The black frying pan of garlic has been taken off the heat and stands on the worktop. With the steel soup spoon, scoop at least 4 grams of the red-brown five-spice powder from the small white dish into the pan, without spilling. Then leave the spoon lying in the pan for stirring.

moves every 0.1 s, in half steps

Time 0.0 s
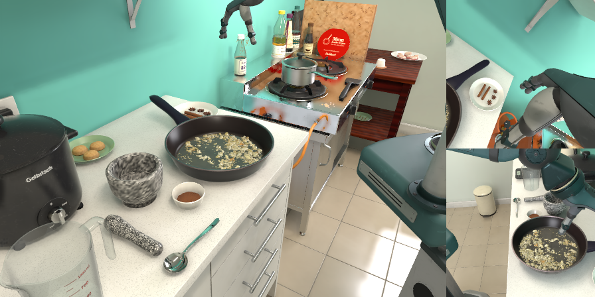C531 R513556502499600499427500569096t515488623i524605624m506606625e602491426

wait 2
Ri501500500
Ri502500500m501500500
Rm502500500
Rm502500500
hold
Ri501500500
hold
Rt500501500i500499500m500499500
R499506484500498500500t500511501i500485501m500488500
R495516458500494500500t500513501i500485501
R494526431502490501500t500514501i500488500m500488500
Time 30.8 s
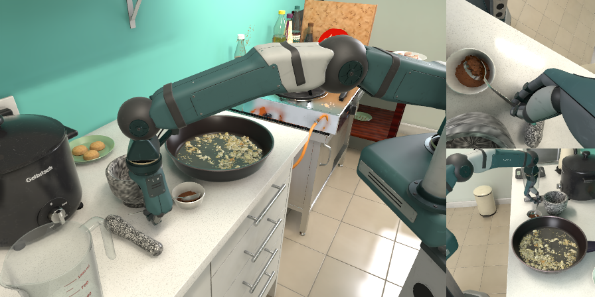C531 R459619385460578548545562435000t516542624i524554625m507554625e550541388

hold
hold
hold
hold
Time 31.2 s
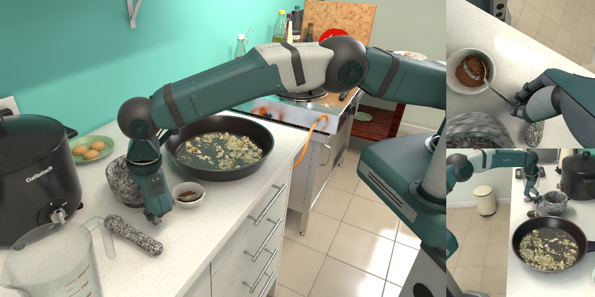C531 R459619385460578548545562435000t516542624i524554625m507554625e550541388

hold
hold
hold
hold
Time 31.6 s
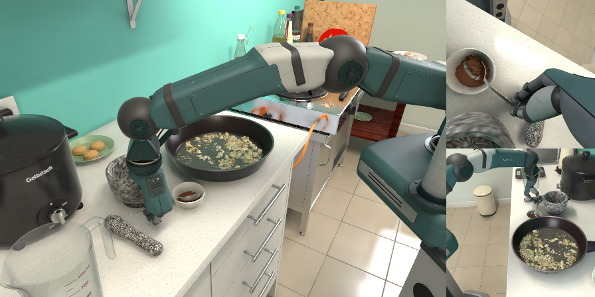C531 R459619385460578548545562435000t516542624i524554625m507554625e550541388

hold
hold
hold
hold
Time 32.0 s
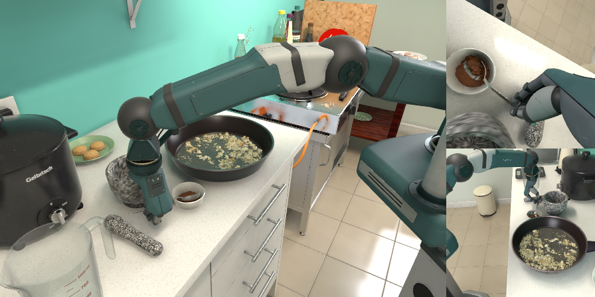C531 R459619385460578548545562435000t516542624i524554625m507554625e550541388

hold
hold
hold
hold
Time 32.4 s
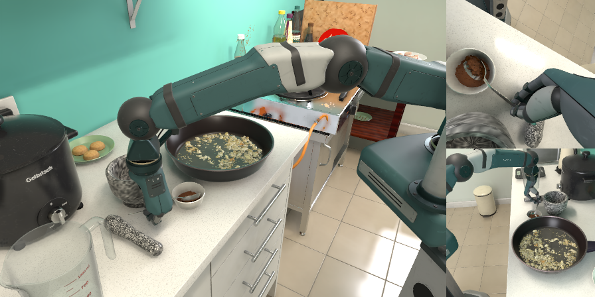C531 R459619385460578548545562435000t516542624i524554625m507554625e550541388

hold
hold
hold
hold
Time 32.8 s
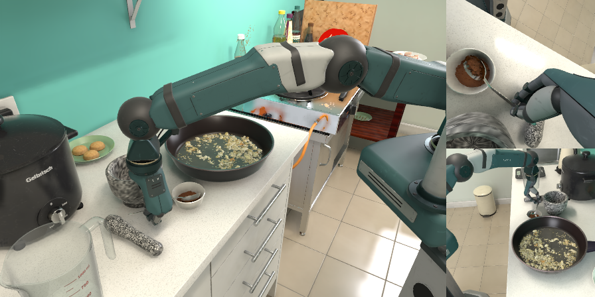C531 R459619385460578548545562435000t516542624i524554625m507554625e550541388

hold
hold
hold
hold
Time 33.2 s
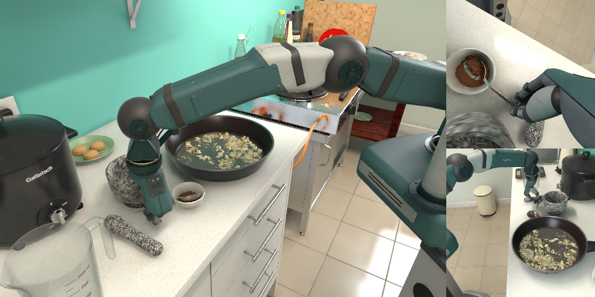C531 R459619385460578548545562435000t516542624i524554625m507554625e550541388

hold
hold
hold
hold
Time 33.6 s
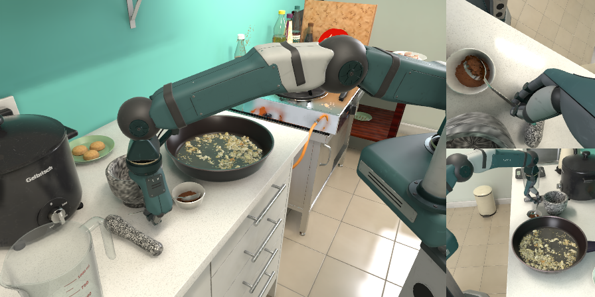C531 R459619385460578548545562435000t516542624i524554625m507554625e550541388

hold
hold
hold
hold
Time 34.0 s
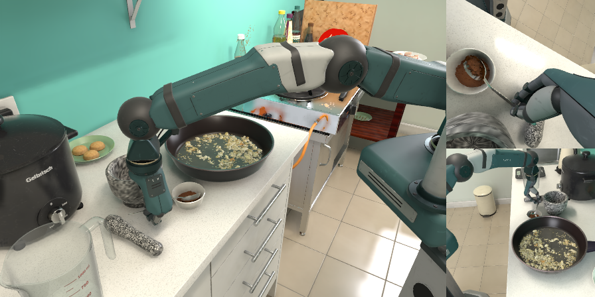C531 R459619385460578548545562435000t516542624i524554625m507554625e550541388

hold
Rt502521490i498489495
hold
hold
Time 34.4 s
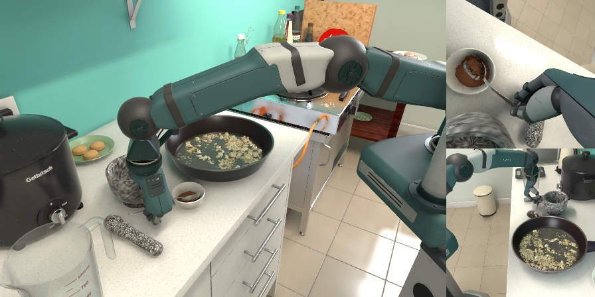C531 R459619385460578548545562435000t516542624i524554625m507554625e550541388

hold
hold
hold
hold
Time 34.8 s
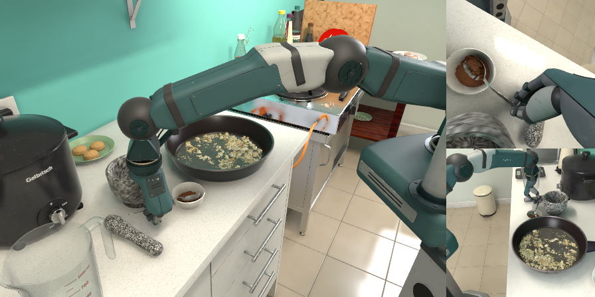C531 R459619385460578548545562435000t516542624i525554625m507554625e550541388

hold
hold
hold
hold
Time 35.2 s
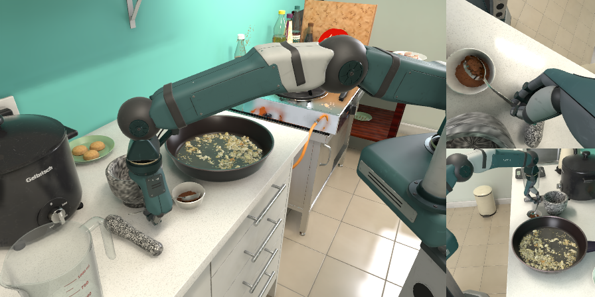C531 R459619385460578548545562435000t516542624i525554625m507554625e550541388

hold
hold
hold
hold
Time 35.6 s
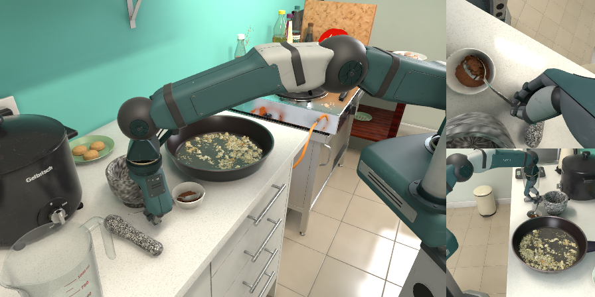C531 R459619385460578548545562435000t516542624i525554625m507554625e550541388

hold
hold
Rt503521491
hold
hold
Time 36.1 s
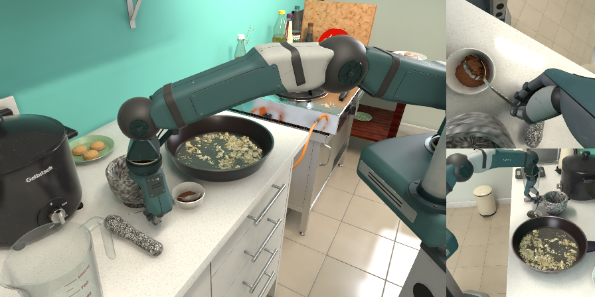C531 R459619385460578548545562435000t516542624i525554625m507554625e550541388

hold
hold
hold
hold
